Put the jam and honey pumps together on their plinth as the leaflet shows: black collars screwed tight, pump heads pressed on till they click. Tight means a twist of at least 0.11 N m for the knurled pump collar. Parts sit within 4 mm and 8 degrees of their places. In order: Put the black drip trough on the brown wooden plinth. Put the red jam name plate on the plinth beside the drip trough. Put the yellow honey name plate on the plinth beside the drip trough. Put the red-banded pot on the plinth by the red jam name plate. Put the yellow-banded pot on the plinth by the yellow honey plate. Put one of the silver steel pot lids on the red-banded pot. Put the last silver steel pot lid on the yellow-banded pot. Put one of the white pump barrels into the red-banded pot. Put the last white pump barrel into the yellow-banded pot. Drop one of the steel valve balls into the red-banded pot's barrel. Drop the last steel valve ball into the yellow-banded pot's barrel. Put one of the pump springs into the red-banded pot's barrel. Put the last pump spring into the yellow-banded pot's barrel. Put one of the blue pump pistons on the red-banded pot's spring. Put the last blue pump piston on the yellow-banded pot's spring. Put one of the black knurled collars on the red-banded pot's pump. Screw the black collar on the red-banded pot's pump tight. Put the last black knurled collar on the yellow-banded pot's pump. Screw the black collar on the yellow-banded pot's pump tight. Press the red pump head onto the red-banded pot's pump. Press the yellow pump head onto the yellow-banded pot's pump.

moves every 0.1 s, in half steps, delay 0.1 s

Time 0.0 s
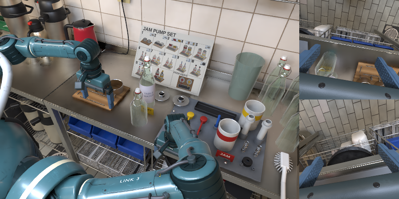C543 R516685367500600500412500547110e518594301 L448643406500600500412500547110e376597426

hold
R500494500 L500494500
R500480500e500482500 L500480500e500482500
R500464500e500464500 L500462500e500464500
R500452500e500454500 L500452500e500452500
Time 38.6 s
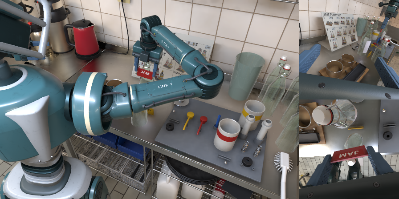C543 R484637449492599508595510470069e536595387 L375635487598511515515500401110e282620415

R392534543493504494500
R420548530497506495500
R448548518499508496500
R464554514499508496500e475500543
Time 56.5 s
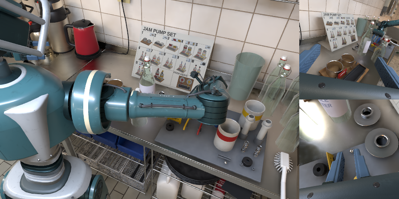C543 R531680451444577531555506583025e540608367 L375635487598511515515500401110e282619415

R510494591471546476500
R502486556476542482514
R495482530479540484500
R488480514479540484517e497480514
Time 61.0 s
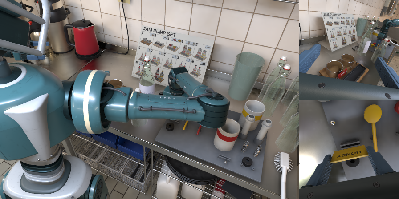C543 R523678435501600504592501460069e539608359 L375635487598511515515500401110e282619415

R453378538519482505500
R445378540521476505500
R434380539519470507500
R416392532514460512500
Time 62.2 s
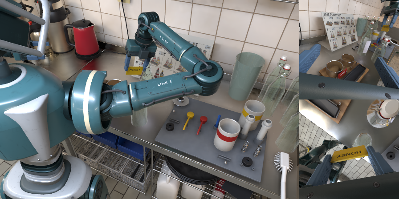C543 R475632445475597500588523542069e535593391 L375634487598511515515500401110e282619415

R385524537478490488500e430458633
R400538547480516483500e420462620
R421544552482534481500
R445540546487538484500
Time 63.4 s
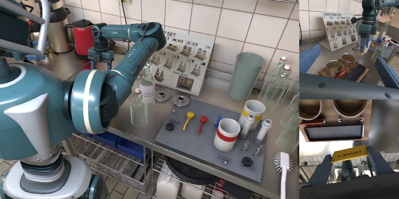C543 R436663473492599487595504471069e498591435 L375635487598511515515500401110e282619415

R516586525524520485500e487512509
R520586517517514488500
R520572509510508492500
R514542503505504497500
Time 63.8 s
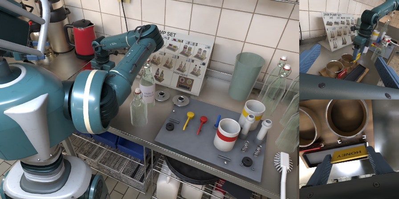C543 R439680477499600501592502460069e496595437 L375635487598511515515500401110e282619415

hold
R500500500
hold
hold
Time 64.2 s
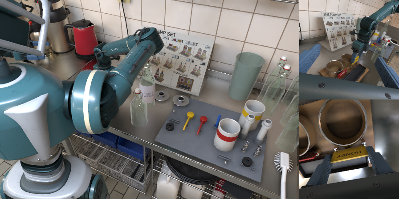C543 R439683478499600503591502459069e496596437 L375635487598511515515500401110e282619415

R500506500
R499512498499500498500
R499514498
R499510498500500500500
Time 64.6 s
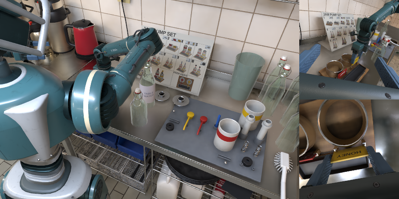C543 R439685477500600502591501459069e495597437 L375635487598511515515500401110e282619415

R502506500501500502500
R503504503503500505500
R503504503504500507500
R502504500504500509500
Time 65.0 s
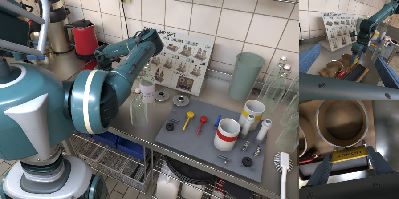C543 R439686478497600503591504459069e497598437 L375635487598511515515500401110e282619415

R504502499
R504502499
R504502499
R502504500501500496500
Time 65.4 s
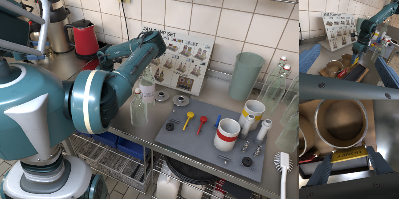C543 R440687477494600504591507459069e499598436 L375635487598511515515500401110e282619415

R500506500498500493500
R498510501496500491500
R498514501496500493500
R498518501
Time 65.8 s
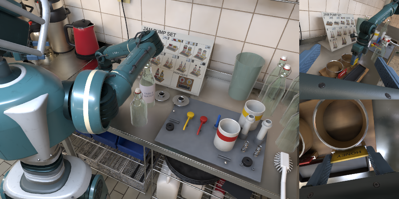C543 R440689478499600502591502459069e496599437 L375635487598511515515500401110e282619415

R500518500500500498500
R500516500
hold
hold
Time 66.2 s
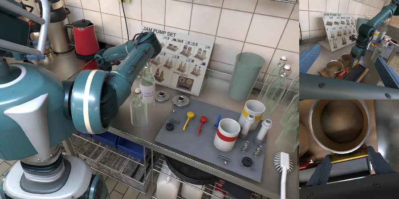C543 R440692477500600502591501459069e495601438 L375635487598511515515500401110e282619415

hold
R500500500500500500512
hold
hold
hold
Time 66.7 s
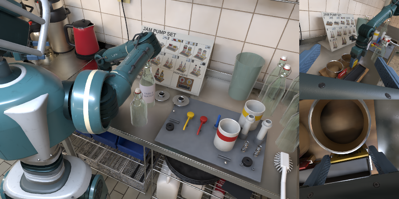C543 R440692478500600502591501459081e495601438 L375635487598511515515500401110e282619415

hold
hold
R498468500
R498434500500498502500
R506402493
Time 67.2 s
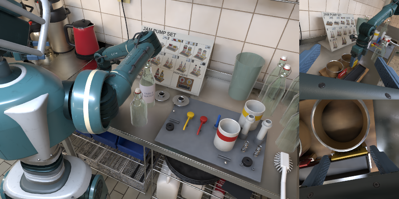C543 R439685478500600502591501459081e496597437 L375635487598511515515500401110e282619415

R517390480497496503500
R532384463494490507500e555442454
R549390446492486508500e569446437
R562394435491484510500
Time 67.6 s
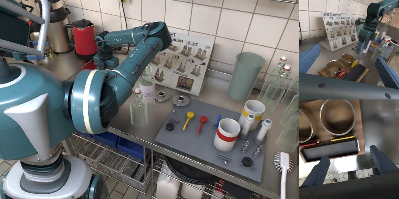C543 R446662471497600500593503464081e507585428 L375635487598510515515500401110e282619415

R569398429491482510503
R580408429491484510500
R592420430496486509507
R602442439500488510500
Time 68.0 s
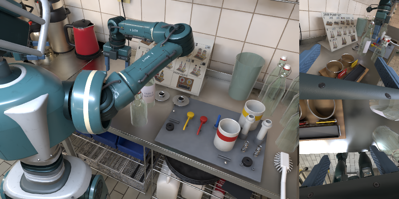C543 R463643457491599495596508474081e524583408 L375635487598510515515500401110e282619415

R603462450504492509509
R583484465505496505500
R563496479503498503505e528522439
R573508479506502501500
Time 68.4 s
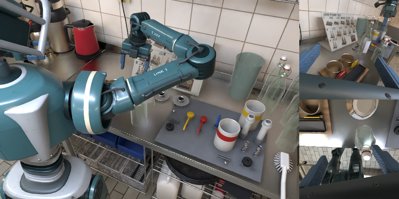C543 R481637449486599498597513479095e535589390 L375635487598511515515500401110e282619415

R595516474510504502504
R618528466512506501500
R627536462513508497503
R626546459510512492500
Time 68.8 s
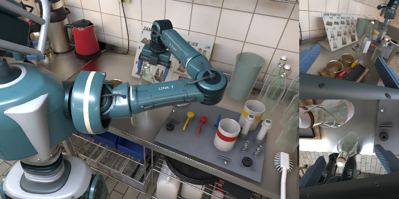C543 R504642443485599507596516476102e540603370 L375635487598511515515500401110e282619415

R617548461509512490500
R592540470508510492500
R570532476506508493503e491538454
R572532477504510493500e490534465
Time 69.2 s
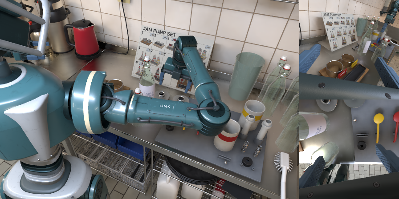C543 R523649437491599513595513470105e539611357 L375635487598511515515500401110e282619415

R588538470504512491500e487534460
R608544457502516490500e484534451
R619540445500520490503e483530454
R616530439496524491500e486520466
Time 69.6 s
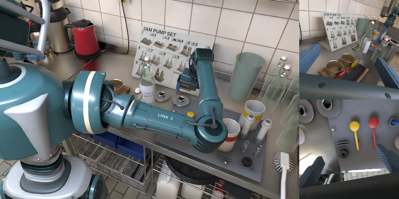C543 R546658429499599516591508459108e535620346 L375635487598511515515500401110e282619415

R604518438491524494500e490512475
R577504447490520498500
R554496456490518500500
R555494446487520501500
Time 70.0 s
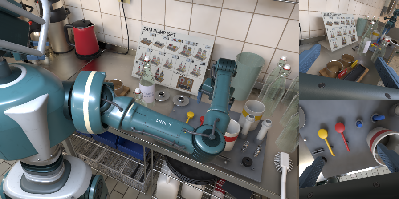C543 R563660417503599510584503446108e534621342 L375635487598511515515500401110e282619415

R565494432485522502500e499498496
R559502428489518503500e496504491
R545510437493510502500e494500484
R524508461496504501500
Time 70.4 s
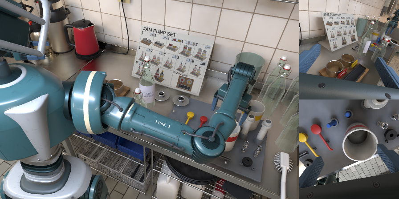C543 R574660405502600502577500436108e533621341 L375635487598511515515500401110e282619415

hold
R502500500
hold
R500504500
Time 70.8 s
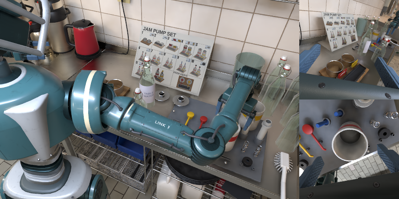C543 R577661402501600501576499435108e533621340 L375635487598511515515500401110e282619415

R501522502500502498500
R505544503499502496500
R506550501
R504544501500502498500
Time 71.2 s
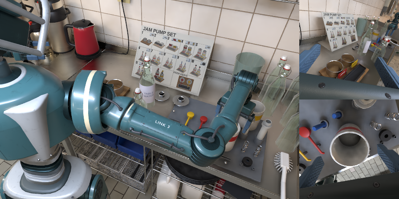C543 R577668402503600500576498435108e533621339 L375635487598511515515500401110e282619415

R500538500
R500534500
R500522500
hold
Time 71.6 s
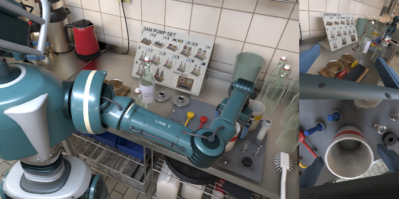C543 R577675402503600501575498434108e533621339 L375635487598511515515500401110e282619415

hold
R500500500500500500460
R500500500500500500460
R500500500500500500460
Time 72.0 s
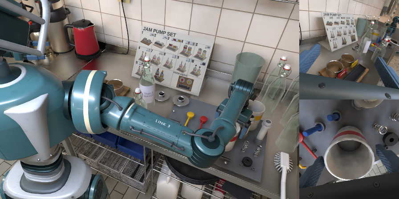C543 R577675402503600501575498434093e533621339 L375635487598511515515500401110e282619415

R500500500500500500460
R500500500500500500460
R500500500500500500490
R500500500500500500490
R500500500500500500490
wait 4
R498470501500498500500e500506502
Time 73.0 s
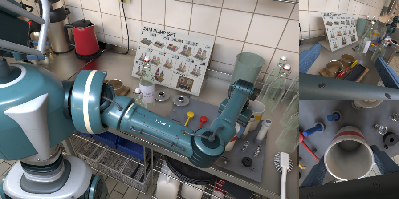C543 R577675402503600501575498434083e533621339 L375635487598511515515500401110e282619415

R488442507500496500500e501500502
R457430531502484500500e501498502
R422438557504472501500e504494507
R404452577504468499500e509492521
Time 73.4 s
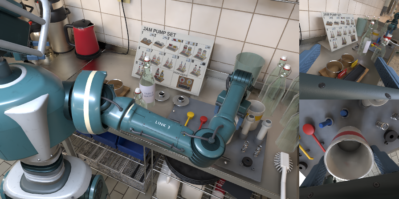C543 R569663408503600502582499442083e533621340 L375635487598511515515500401110e282619415

R403468589504470501500e516482535
R412480604504476501500e524468560
R422488612502480500500e528456579
R431490621500484500500
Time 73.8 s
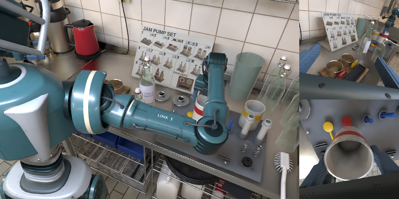C543 R550658428503600505591500458083e537615351 L375635487598511515515500401110e282619415

R436496622500488500500
R446498618500492498500
R452500608500494498500
R464498586
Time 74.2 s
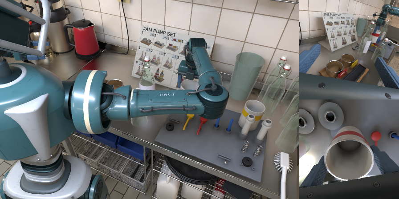C543 R539658449503600504594499465083e540605368 L375635487598511515515500401110e282619415

R473500565502496499500
R470500571502496499500e484468572
R459500591500494498500
R442496609500494498500
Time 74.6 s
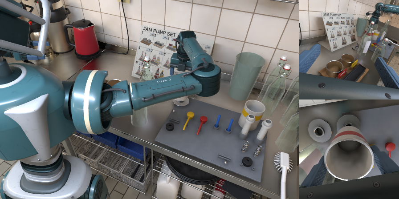C543 R530659468503600504595499468083e536596390 L375634487598511515515500401110e282619415

R427500611500492500500
R414498604500490500500
R402496593500490498500
R390492578499488498500
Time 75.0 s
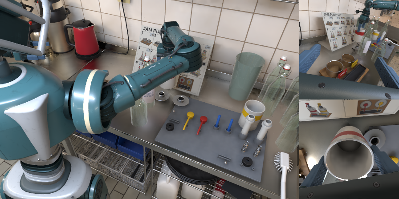C543 R512659489503600504597498475083e524594413 L375635487598511515515500401110e282619415

R383492563498488500500
R397492542500490502500e445490554
R414494524500492502500
R429492511500494500500
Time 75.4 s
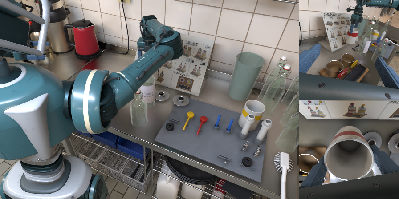C543 R490658499502600503598498482083e512592426 L375635487598511515515500401110e282619415

R430492507498494500500
R409492510498490501500
R384492512498488501500
R367494512500486502500
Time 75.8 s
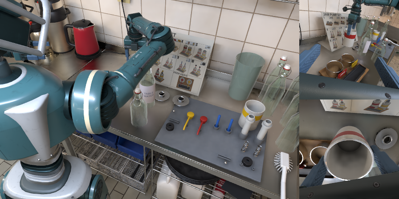C543 R471657501502600501599498489083e503591432 L375635487598511515515500401110e282619415

R367494514500486502500
R377498512500486502500
R394500511500486500500
R420502507502488500500
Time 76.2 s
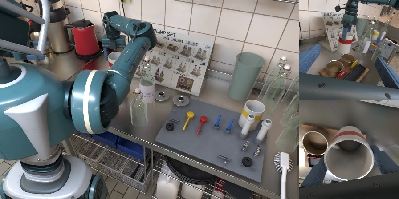C543 R445657503501600501600499499083e487592440 L375635487598511515515500401110e282619415

R437502505502490500500
R426508506502490500500e443502514
R407514508502488500500
R410518506502490500500
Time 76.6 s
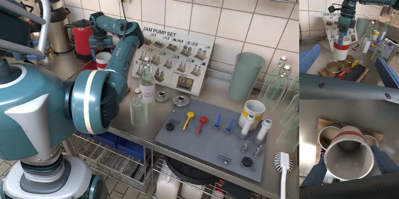C543 R429659504501600502600499507083e475594443 L375635487598511515515500401110e282619415

R429518505
R462510503
hold
R500496500
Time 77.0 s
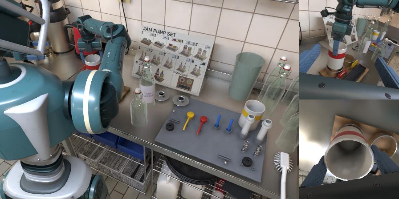C543 R419662504500600502600500509083e467596445 L375635487598511515515500401110e282619415

hold
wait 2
R500508498
R502518499
R502520499499498498500
